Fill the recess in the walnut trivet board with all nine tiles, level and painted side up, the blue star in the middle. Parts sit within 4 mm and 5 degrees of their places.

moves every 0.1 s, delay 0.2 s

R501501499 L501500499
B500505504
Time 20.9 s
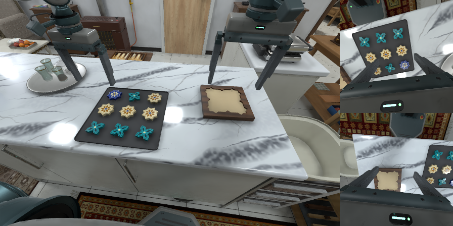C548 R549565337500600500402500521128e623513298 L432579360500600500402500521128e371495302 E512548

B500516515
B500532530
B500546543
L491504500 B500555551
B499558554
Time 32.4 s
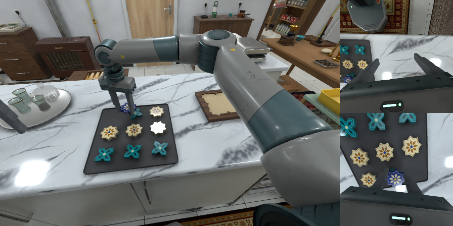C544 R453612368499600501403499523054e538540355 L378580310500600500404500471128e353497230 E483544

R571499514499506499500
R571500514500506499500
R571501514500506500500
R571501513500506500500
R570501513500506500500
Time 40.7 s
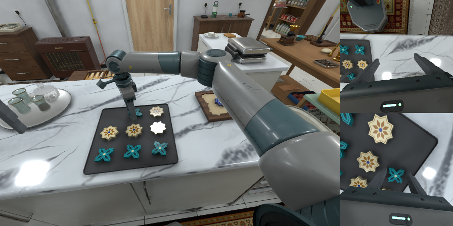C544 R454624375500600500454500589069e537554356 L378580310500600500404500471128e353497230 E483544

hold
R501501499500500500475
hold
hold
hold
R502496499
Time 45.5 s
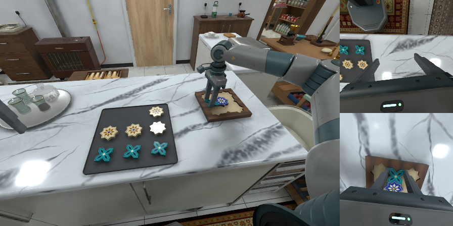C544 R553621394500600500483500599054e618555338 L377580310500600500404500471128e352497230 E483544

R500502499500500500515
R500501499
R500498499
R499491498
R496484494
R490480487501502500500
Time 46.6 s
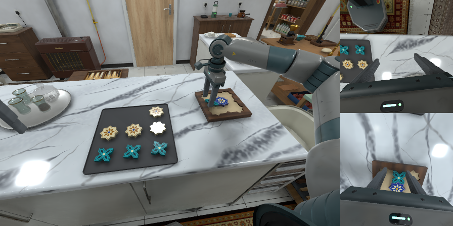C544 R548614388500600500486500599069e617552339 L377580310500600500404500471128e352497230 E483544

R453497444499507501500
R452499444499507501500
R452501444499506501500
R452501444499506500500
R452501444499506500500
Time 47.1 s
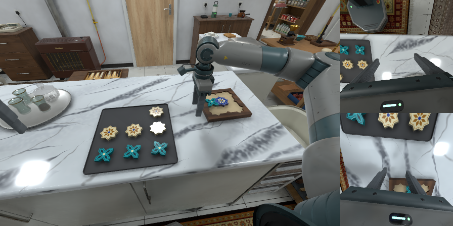C544 R530611367500600501495499600069e611551343 L377580310500600500404500471128e352497230 E483544

R453501444499507500500
R453503443499507501500
R455506445499506501500
R458510449499506501500
R464513457499506500500
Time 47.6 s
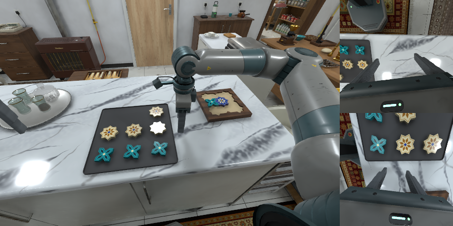C544 R510611345500600501505499600069e594551351 L378580310500600500404500471128e352497230 E483544

R472515466500506500500
R480515476500506500500
R489514485
R495511491499503501500
R499508496
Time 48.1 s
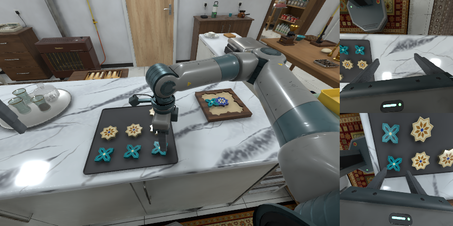C544 R495616328501600501513499599069e575553356 L378580310500600500404500471128e352497230 E483544

hold
hold
hold
R501502499
R502505499
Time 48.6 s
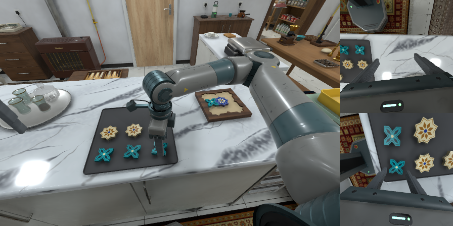C544 R494619326500600500516500599069e573556357 L378580310500600500404500471128e352497230 E483544

R502510499
R503514499
R502516499
R502514499
R502510499
R502506499
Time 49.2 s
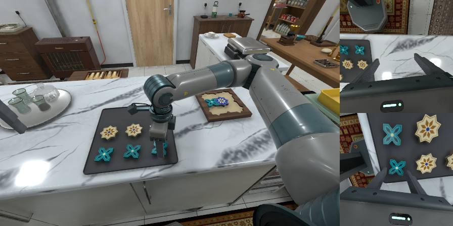C544 R494622326500600499516501599069e573558356 L378580310500600500404500471128e352497230 E483544

hold
hold
hold
R501501499501500500475
hold
hold
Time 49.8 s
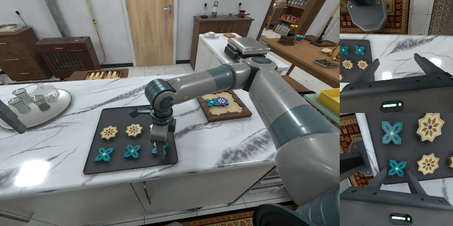C544 R494625326500600500516500599069e574560356 L378580310500600500404500471128e352497230 E483544

hold
R501500500
R502493500
R503484501
R509474506
R516470511500499500500
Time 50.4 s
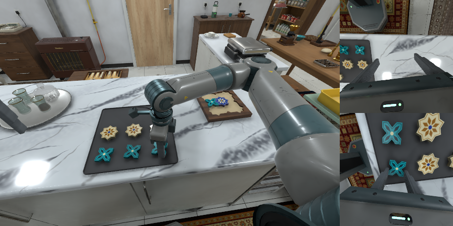C544 R494624326500600500516500599054e573560356 L378580310500600500404500471128e352497230 E483544

R527471520500497500500
R537475527499496500500
R545481534500496500500
R551487538500496500500
R554493541500495500500
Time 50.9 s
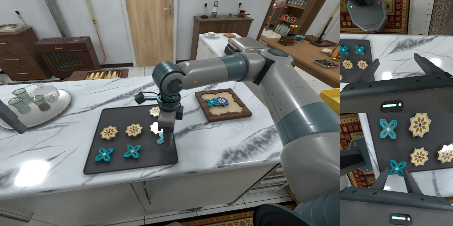C544 R502613332500600500513500599054e583553355 L378580310500600500404500471128e352497230 E483544

R555497542500495500500
R555500542500495499500
R555500542501495499500
R555500542501495499500
R555500542501496500500
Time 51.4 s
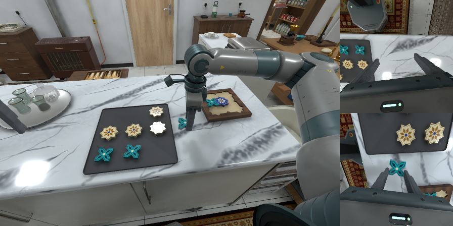C544 R523610349499600499507501600054e607553345 L377580310500600500404500471128e352497230 E483544

R555501542501496500500
R555501542501496500500
R555501542501495499500
R555500542501495499500
R555500542501495499500
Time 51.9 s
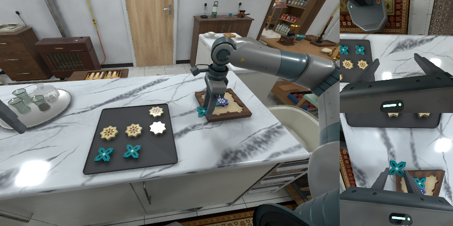C544 R545610366499600499500501600054e623555334 L377580310500600500404500471128e352497230 E483544

R554500542501495500500
R554502541501495500500
R554503541501495500500
R551506539501495499500
R546509536501496499500
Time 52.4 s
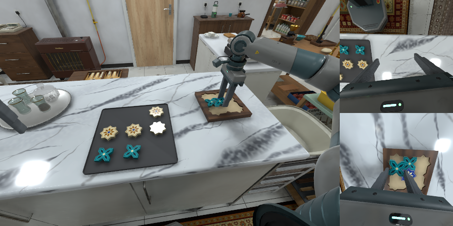C544 R568610384499600499493501600054e631555328 L377580310500600500404500471128e352497230 E483544

R537512529501496499500
R528514522501496499500
R517513513501496500500
R509510507501497500500
R504507502
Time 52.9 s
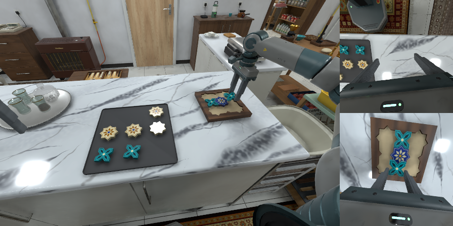C544 R586613398500600499486501599054e632557326 L377580310500600500404500471128e352497230 E483544

R501504500
R500503499
hold
hold
hold
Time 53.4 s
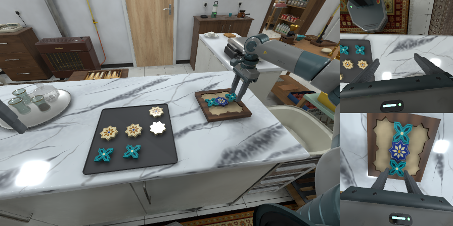C544 R588616400500600500484500599054e632558326 L377580310500600500404500471128e352497230 E483544

hold
R500501499
R499503499
R499506499
R500507499
R500507499
R500507499
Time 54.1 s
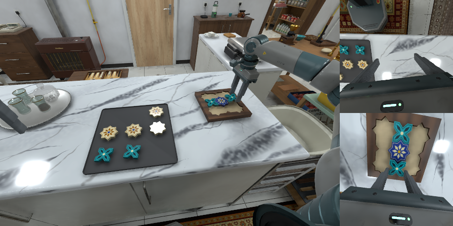C544 R588617400500600500484500599054e632558326 L377580310500600500404500471128e352497230 E483544

R500508499
R500508499
R500507499
hold
hold
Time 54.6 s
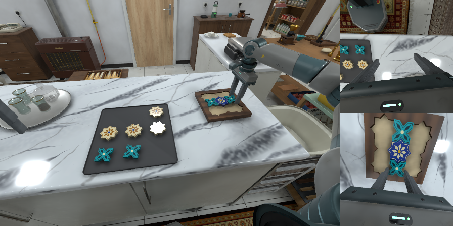C544 R588621400500600500484500599054e632559326 L377580310500600500404500471128e352497230 E483544

R500502498500500500515
R500501498
R500499499
R499493499
R498488498
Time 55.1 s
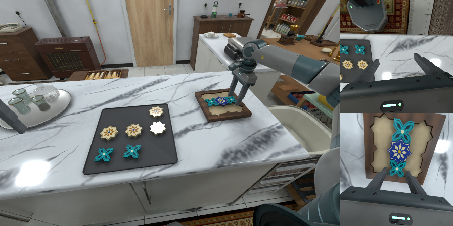C544 R588622400500600500484500599069e632559326 L377580310500600500404500471128e352497230 E483544

R492483494
R485480489500501500500
R473480482500502500500
R463482475
R452486469500503500500
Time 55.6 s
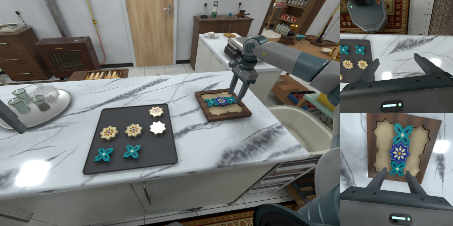C544 R586617398500600500484500599069e632558326 L377580310500600500404500471128e352497230 E483544

R446490465
R443494463500503500500
R442498462499503500500
R442500461499503500500
R441501461499503500500
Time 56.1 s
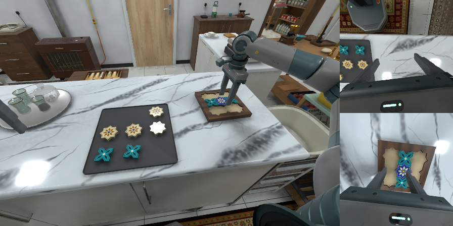C544 R568611387500600501488499599069e629557329 L377580310500600500404500471128e352497230 E483544

R441500461499503501500
R441500461499503501500
R442500461500503501500
R442501461500503500500
R442501461500503500500
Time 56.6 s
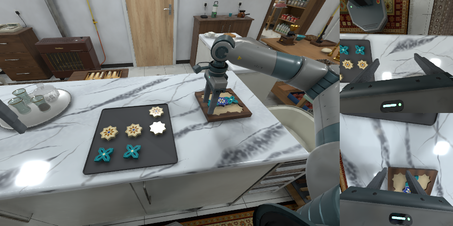C544 R543611372500600500492500600069e620558337 L377580310500600500404500471128e352497230 E483544

R442501461
R442501461499503501500
R442501461
R442500461499503501500
R442500461500503501500
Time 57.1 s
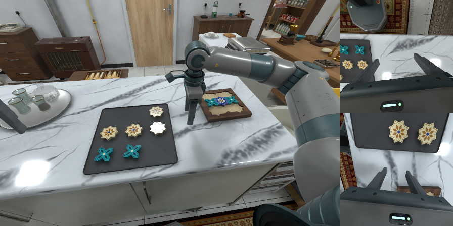C544 R519611356501600501496499600069e602560347 L377580310500600500404500471128e352497230 E483544

R442500462500503500500
R443501462500503500500
R443502462500503501500
R443504461500503501500
R446507463500503501500
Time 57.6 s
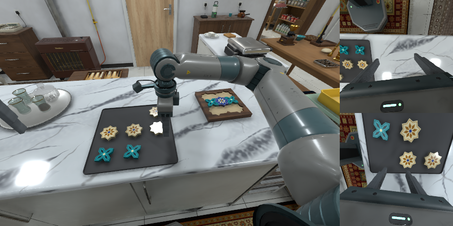C544 R495611341501600500501500600069e576560356 L378580310500600500404500471128e352497230 E483544

R451510466
R460514473500503501500
R470516479
R481515486500502501500
R490513492500502501500
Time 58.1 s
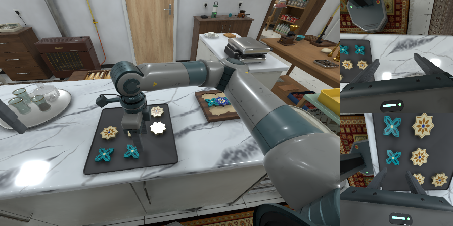C544 R473613327501600501505499600069e550562357 L378580310500600500404500471128e353497230 E483544

R496509496
R499506498
hold
hold
hold
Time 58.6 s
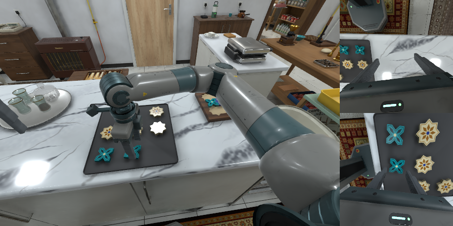C544 R468618323500600500508500600069e544565357 L378580310500600500404500471128e352497230 E483544

hold
R501505499
R501510499
R501515499
R501516500
R501514500
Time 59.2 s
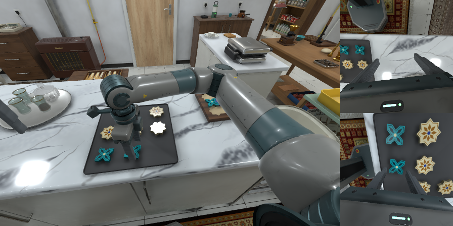C544 R468620323500600500508500600069e544566357 L378580310500600500404500471128e352497230 E483544

R501510500500500500500
R501506499
hold
hold
hold
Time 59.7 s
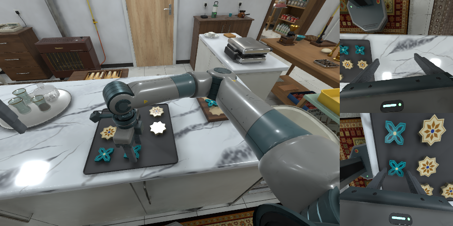C544 R468624323500600500508500600069e545569356 L378580310500600500404500471128e352497230 E483544

R501501499500500500475
hold
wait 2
R502498500
R502490500
R506480502500501500500
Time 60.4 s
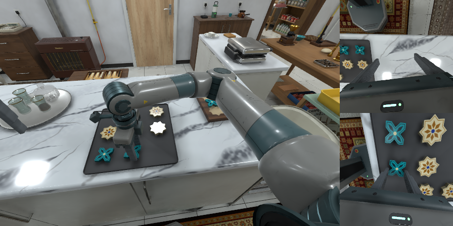C544 R467625323500600500508500600054e545569356 L378580310500600500404500471128e352497230 E483544

R513472506500504500500
R523469511500508500500
R535472517500512500500
R546477523500516500500
R555484528500518500500
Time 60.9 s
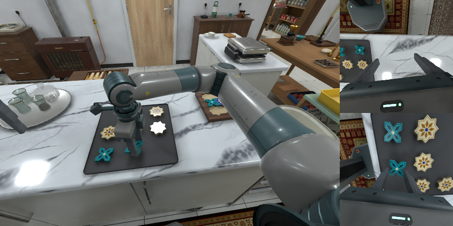C544 R471617325500600500511500599054e548564357 L378580310500600500404500471128e353497230 E483544

R560490531500519500500
R562495532500520500500
R562498532500520500500
R562500532500520499500
R562501532500519499500
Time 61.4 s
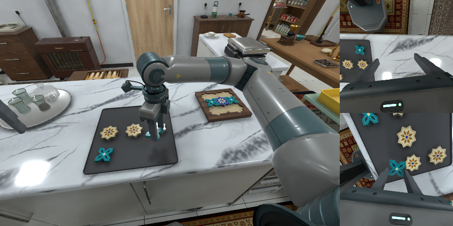C544 R492610336499600500535500594054e572561356 L378580310500600500404500471128e352497230 E483544

R562501532500519499500
R562500532500520500500
R562500532500520500500
R563500532501520500500
R562501532501519499500
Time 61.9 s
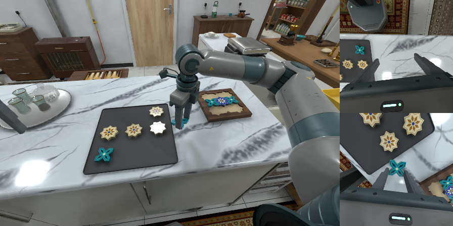C544 R517610349500600500560501580054e600561348 L378580310500600500404500471128e352497230 E483544

R562501532501519499500
R562501532500520499500
R562501532500520500500
R562502532500520500500
R560504531501519500500
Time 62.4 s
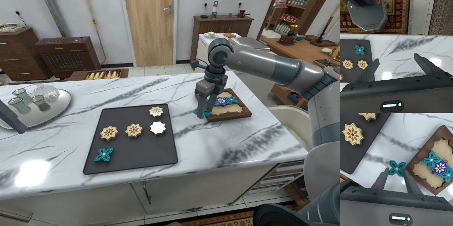C544 R542610363500600500580500560054e621561336 L377580310500600500404500471128e352497230 E483544

R556507529501519499500
R549510525501519499500
R538512519501519499500
R528513513501517499500
R517512508501514499500
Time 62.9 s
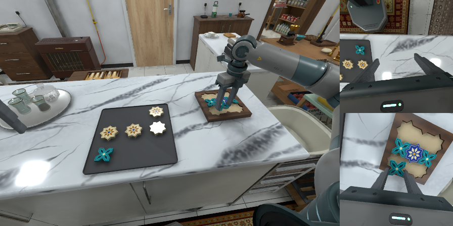C544 R566612376499600500593501536054e633560325 L377580310500600500404500471128e352497230 E483544

R509509504500510500500
R503506501
hold
R500502499
hold
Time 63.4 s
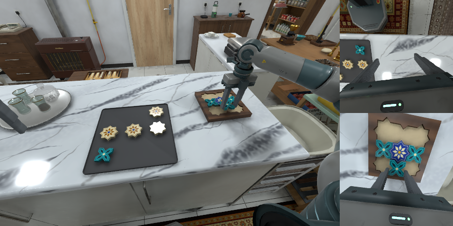C544 R574616380500600500599500517054e636562322 L377580310500600500404500471128e352497230 E483544

hold
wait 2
R500502498
R500503497
R500506498
R500507498
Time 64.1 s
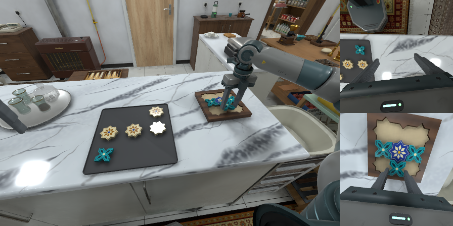C544 R574617379500600500599500517054e636562322 L377580310500600500404500471128e352497230 E483544

R499508499
R499507499
R500507499
R500507499
R500507499
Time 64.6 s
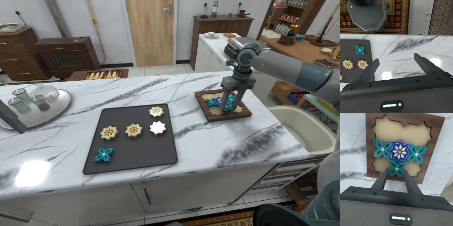C544 R574619379500600500599500517054e636563322 L377580310500600500404500471128e352497230 E483544

R500506499
hold
hold
hold
R500503499500500500515
R500502499
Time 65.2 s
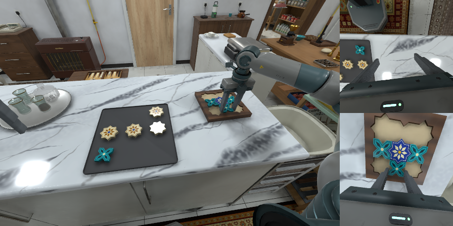C544 R574621379500600500599500517054e636563322 L377580310500600500404500471128e352497230 E483544

R500500499
R499495498
R497488498
R490482494500501500500
R480479491
R467480485500502500500
R456483481500502500500
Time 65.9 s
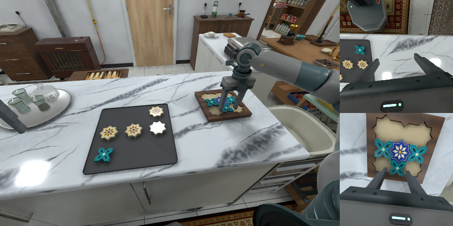C544 R573618379500600500599500517069e635562322 L377580310500600500404500471128e352497230 E483544

R445488476500502500500
R439491474500502500500
R435495472500502500500
R434498472500503500500
R434500471
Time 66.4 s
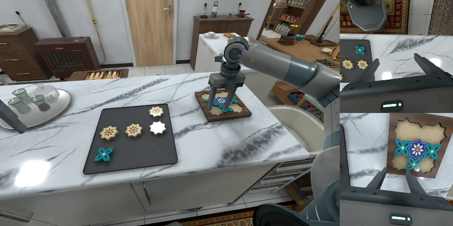C544 R555611372500600500599500514069e627562331 L377580310500600500404500471128e352497230 E483544

R434500471500503501500
R434500471
R435501471499503501500
R435501471
R435501471500503500500
